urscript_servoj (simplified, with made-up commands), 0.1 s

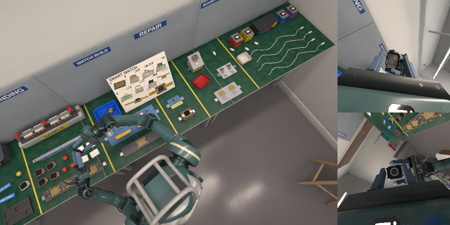R joints 65 14 -30 99 -107 71 121, 524 42 1189, 34 88 -33, -67 -1 -74, 45. L joints 25 -6 1 117 -107 47 5, 518 76 1192, 57 -67 48, -73 -14 67, 51. Torso joints 365. Base. Camera 33 -58 2159, 19 -29 -94, -86 -50 -2
right: servoj([1.1333, 0.2421, -0.5259, 1.7197, -1.8651, 1.2477, 2.1037])
right: rq_move(150)
left: servoj([0.4402, -0.1004, 0.0195, 2.0392, -1.8629, 0.8209, 0.0954])
left: rq_move(136)
set_torso([0.365])
set_base([0.000, 0.000, 0.0000])

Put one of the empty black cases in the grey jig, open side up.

right: rq_move(159)
left: servoj([0.4400, -0.1226, 0.0157, 2.0340, -1.8775, 0.8256, 0.0847])
set_base([0.000, 0.000, -0.0001])
